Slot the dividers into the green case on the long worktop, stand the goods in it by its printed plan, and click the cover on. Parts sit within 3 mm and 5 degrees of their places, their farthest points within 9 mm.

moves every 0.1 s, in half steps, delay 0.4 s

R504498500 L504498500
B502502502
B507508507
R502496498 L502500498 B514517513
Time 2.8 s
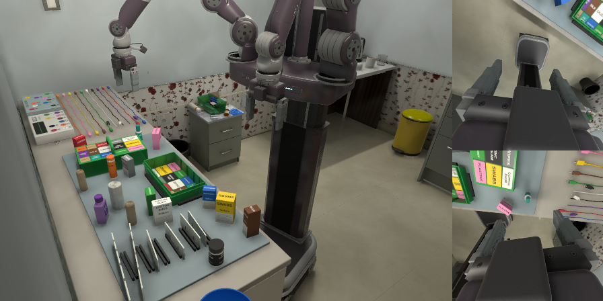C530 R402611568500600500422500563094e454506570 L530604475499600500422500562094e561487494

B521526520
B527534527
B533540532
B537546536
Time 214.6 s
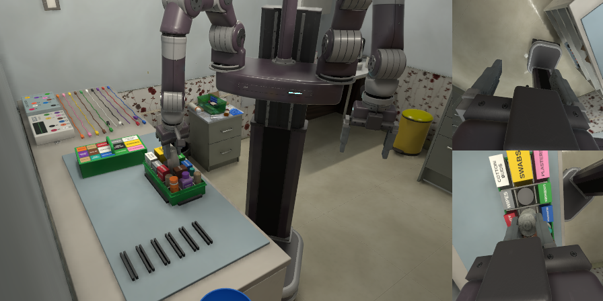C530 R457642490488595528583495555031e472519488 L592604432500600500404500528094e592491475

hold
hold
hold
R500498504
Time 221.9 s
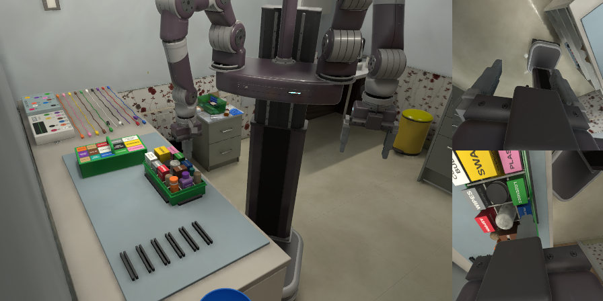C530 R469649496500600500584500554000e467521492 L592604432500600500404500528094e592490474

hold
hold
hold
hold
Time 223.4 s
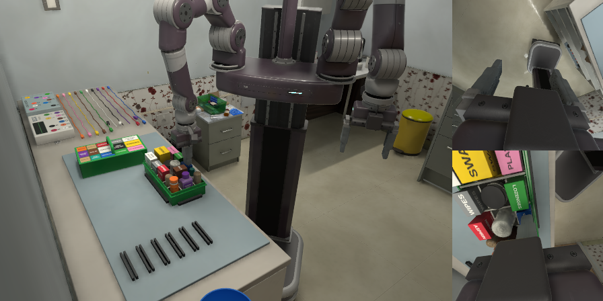C530 R468655496500600500583500555000e465527491 L592604432500600500404500528094e592491474

R502486502
R502494502
hold
hold
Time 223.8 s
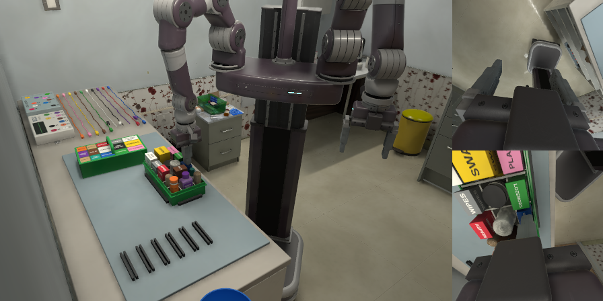C530 R468653496500600500583500555000e465526491 L591604432500600500404500528094e592490474

hold
R498478502500500500523
R492456505
R469438514500502500500
R442434526
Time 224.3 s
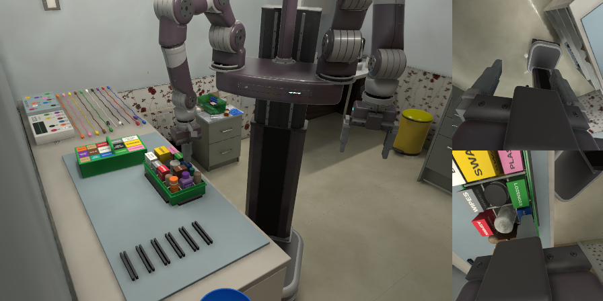C530 R468652496500600500583500555000e465524491 L591604432500600500404500528094e592490474

R411452538
R389478546502502500500e423482563 Le500500502
R374498551502504500500e419504563
R372506551500506500500e431516565
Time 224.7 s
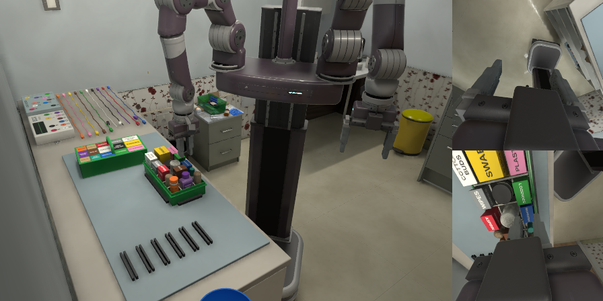C530 R465644497500600500584500555023e465517496 L592604432500600500404500528094e592490474

R372506551e443522566
R372502551500504500500e450524563
R372506555502504502500
R372506553502504502500
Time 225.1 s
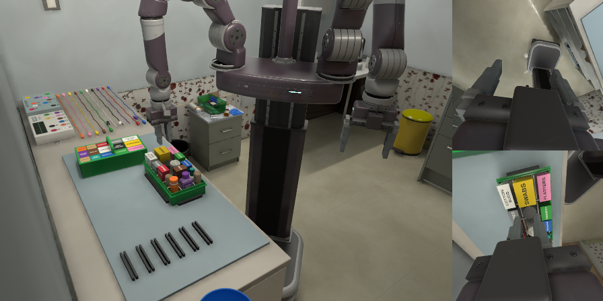C530 R444638506500600500585500553023e451511509 L592604432500600500404500528094e592491474

R374506551500504502500
R382506548
R409504540502502502500
R440502528502502502500
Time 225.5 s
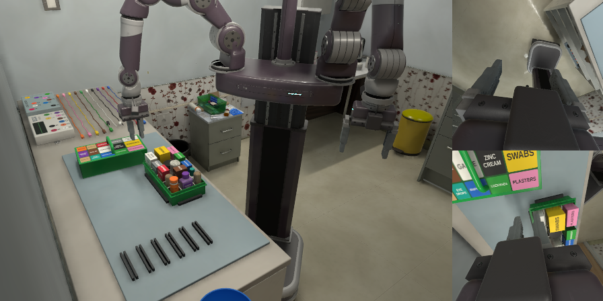C530 R418640516501600499586500551023e440516523 L591604432500600500404500528094e592492475

R473500514
R494498506
hold
hold
